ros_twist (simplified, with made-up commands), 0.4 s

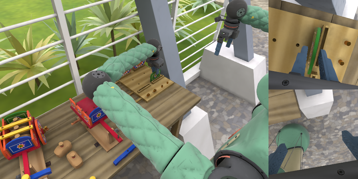R 450 -439 302, 0 0 -100, 0 -100 0, 110. L 760 -271 66, 0 -21 -98, -100 -1 0, 23. Base. Camera 103 526 833, 54 -50 -67, -68 -73 0

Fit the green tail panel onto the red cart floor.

right_twist: {linear: {x: 0.000, y: 0.000, z: 0.000}, angular: {x: 0.00, y: 0.00, z: 0.00}}
right_gripper: {position: 0.110}
left_twist: {linear: {x: 0.000, y: 0.000, z: 0.004}, angular: {x: 0.00, y: 0.00, z: 0.00}}
left_gripper: {position: 0.000}
cmd_vel: {linear: {x: 0.000, y: 0.000}, angular: {z: 0.000}}
